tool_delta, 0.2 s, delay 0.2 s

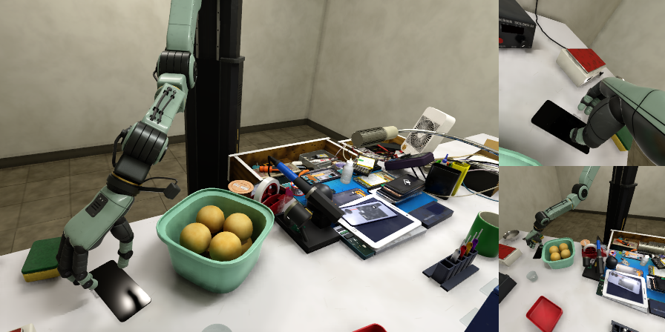R -252 464 403, 0 100 0, -66 0 -75, 45, tips 19 25 149, 27 88 150, 5 89 150, -16 89 146. Camera 516, 3 47 88, 100 -7 0

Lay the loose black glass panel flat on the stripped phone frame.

R500500500500500500523t500488500i500512500m500512500r500512500
